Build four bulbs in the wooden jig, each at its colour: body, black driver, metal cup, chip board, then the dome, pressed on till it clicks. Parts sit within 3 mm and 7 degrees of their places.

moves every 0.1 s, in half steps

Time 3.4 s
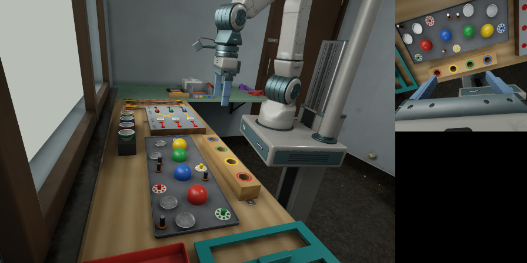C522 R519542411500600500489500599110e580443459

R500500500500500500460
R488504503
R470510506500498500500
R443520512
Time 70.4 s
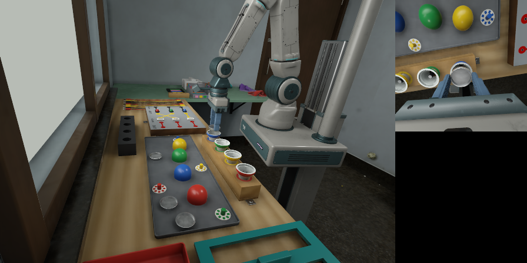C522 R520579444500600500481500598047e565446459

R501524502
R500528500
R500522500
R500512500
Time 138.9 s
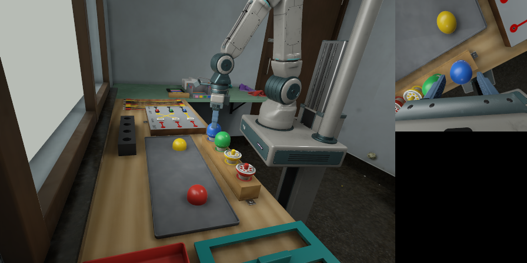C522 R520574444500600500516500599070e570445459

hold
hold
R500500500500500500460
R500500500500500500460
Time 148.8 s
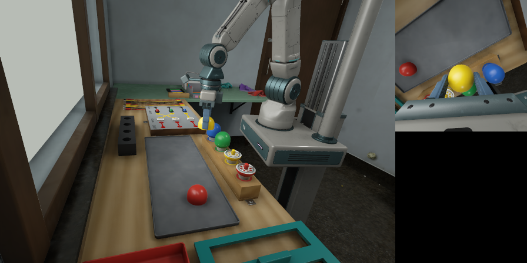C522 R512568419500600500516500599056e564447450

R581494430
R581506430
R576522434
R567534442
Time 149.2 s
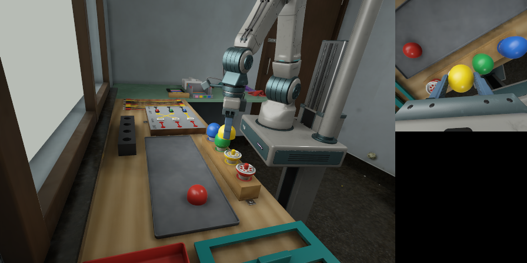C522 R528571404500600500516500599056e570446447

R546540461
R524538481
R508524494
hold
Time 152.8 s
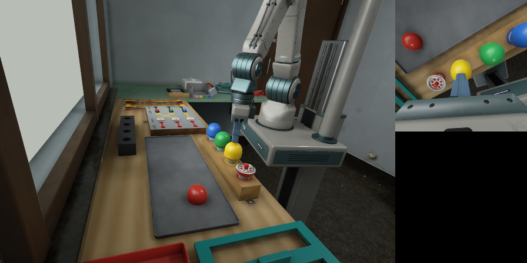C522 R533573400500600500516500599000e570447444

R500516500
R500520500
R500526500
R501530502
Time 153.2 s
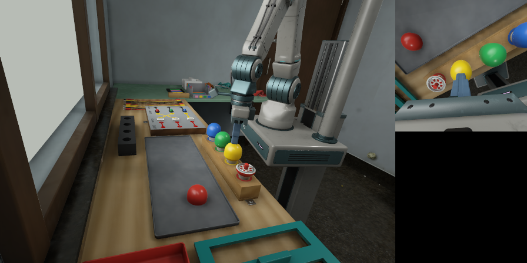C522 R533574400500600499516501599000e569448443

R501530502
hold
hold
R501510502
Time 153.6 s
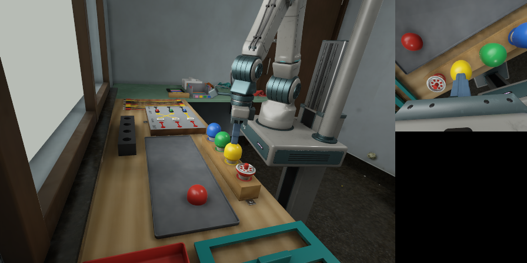C522 R533574400500600499516501599000e569448443

R501494502502500499540
R501490502500500500540
R501490502500500500540
R500496500500500500533
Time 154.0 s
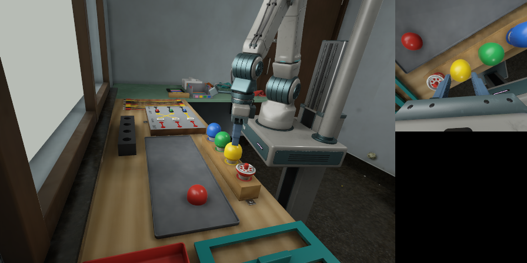C522 R533573401500600500516500599060e570447444

R499500498
hold
R501504502
R500526500
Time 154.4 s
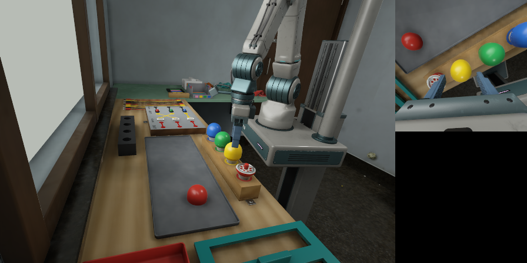C522 R533574400500600500516500599069e570447444

R500546500
R500548500
R500536500
R500520500
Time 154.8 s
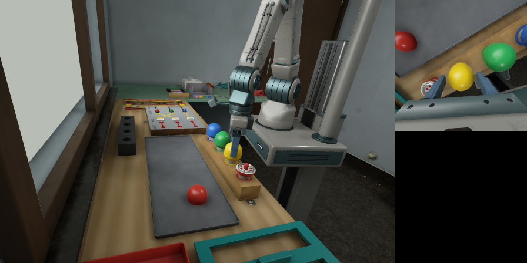C522 R533582400500600500516500599069e565450438

R500508500
hold
R501500502500500500485
R500500500
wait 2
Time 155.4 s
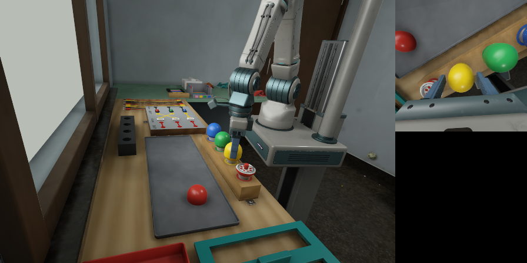C522 R533583400500600500516500599069e564451437

hold
hold
R500498500
R500486500
R500476500
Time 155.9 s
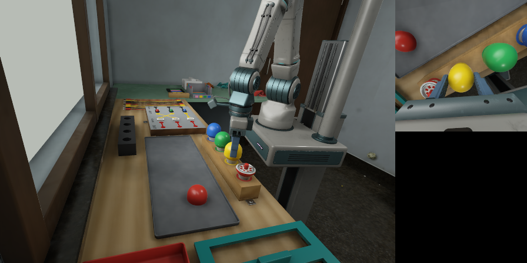C522 R533582400500600500516500599056e565450438

R500480500
hold
hold
hold
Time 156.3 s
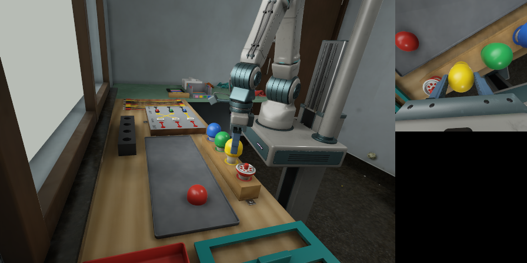C522 R533579400500600500516500599056e566449440

R500512500
R500524500500500500514
R500520500
R501508502
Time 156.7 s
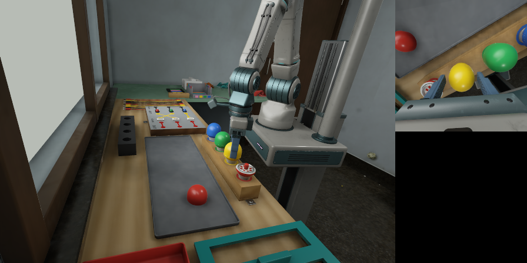C522 R533583400500600500516500599070e564451437

hold
hold
hold
R500486500
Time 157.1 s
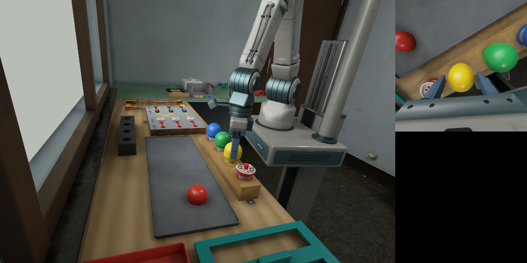C522 R533583400500600500516500599070e564451437

R500472500
R500454500
R495446496
R479446476
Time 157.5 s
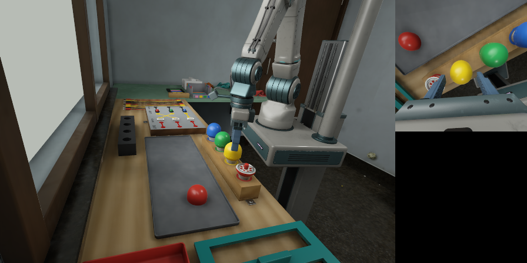C522 R533574400500600500516500599070e569448443

R460458452
R447482432
R441502424500500500504
R438518423
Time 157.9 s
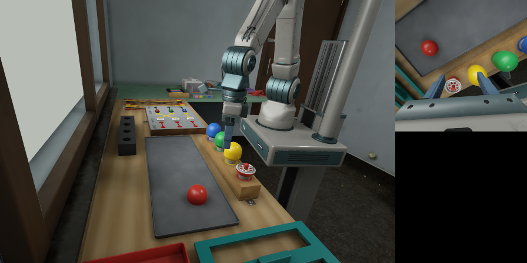C522 R523569388500600500516500599074e564451437

R438528423
R440538427
R443548430
R452558441
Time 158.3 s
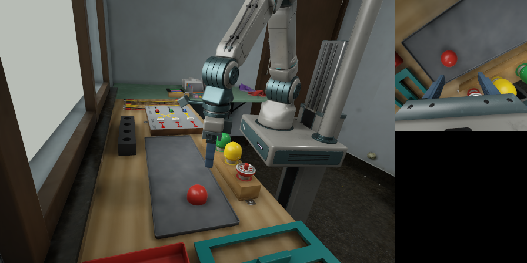C522 R510577372500600500516500599074e552461424

R460562452
R475556471
R488542486
R497522495
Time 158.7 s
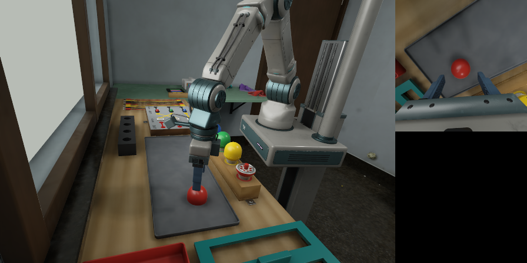C522 R505588365500600500516500599074e545470415

hold
hold
hold
hold
R500512500
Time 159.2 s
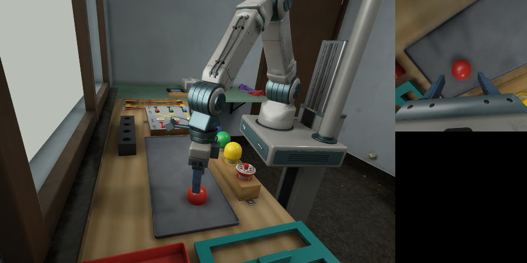C522 R504589365500600500516500599074e545471415

R501524502
R501536502
R501542502
R500546500
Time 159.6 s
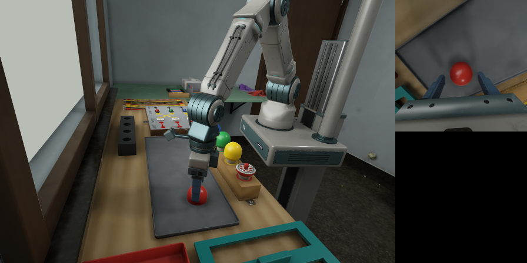C522 R505597365500600500516500599074e543474413

R500542500
R498524501
hold
hold
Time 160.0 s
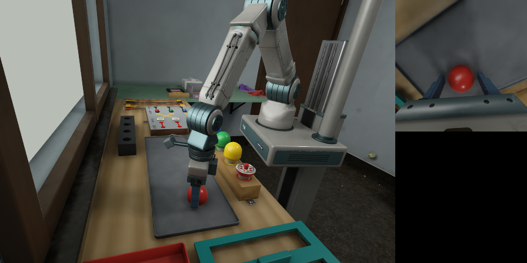C522 R504602365500600500516500599074e541477410

R500500500500500500480
hold
hold
hold
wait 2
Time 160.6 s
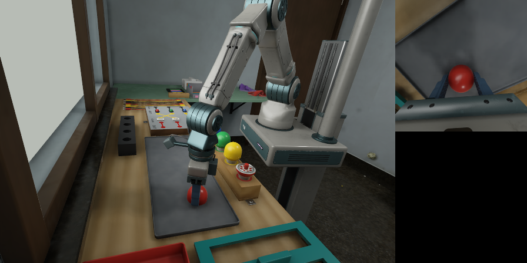C522 R504602365500600500516500599056e541477410

R500482500
R503462501
R514436507
R530422511
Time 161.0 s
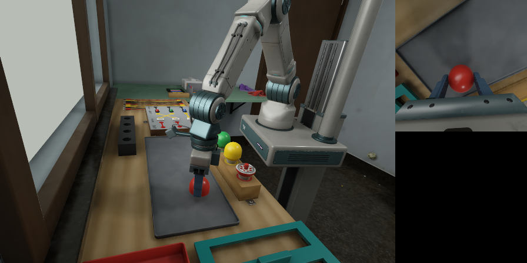C522 R506592366500600500516500599056e544473413

R551418521
R571424529
R584436535
R592448536
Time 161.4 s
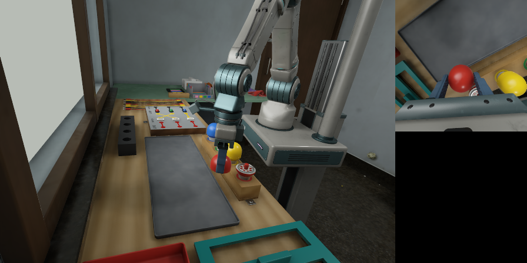C522 R521577372500600499516501599056e556459423

R596464538
R594482538
R568504529
R540520516
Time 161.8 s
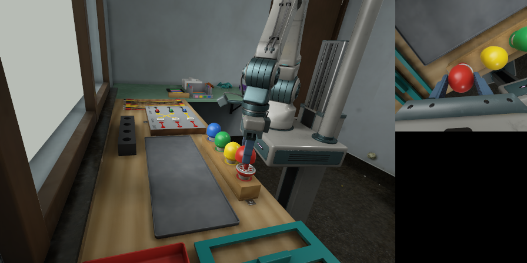C522 R538575379500600500516500599056e567452431

R517520508
hold
hold
hold
R499510498
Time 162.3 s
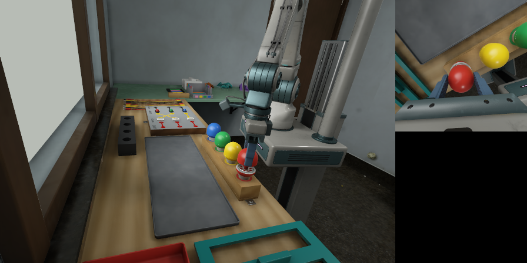C522 R539577379500600500516500599056e568452430

R500520500
R500526500
R500524500
R500516500
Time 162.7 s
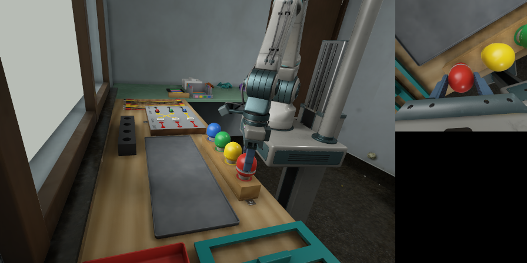C522 R539582379500600500516500599056e566454427

hold
hold
hold
R500500500500500500514
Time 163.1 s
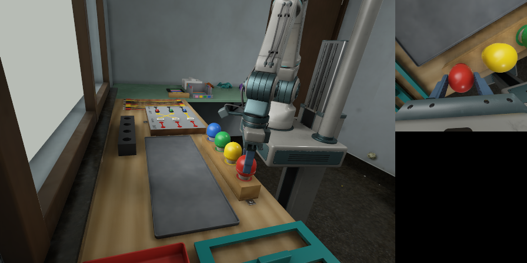C522 R539582379500600500516500599056e565454426

hold
hold
hold
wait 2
R500484500
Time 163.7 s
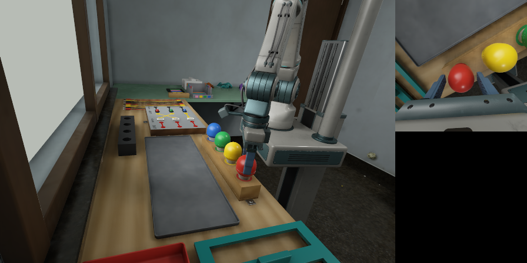C522 R539582379500600500516500599070e565454426

R500466500
R500452500
R500452500
R500470500
